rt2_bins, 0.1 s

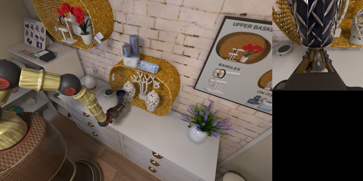R 665 -261 179, 92 4 -38, 4 -100 0, 22. Base. Camera 65 -723 1113, 63 33 -70, 47 -88 0

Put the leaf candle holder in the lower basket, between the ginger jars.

0 132 111 133 128 127 125 229 128 128 128
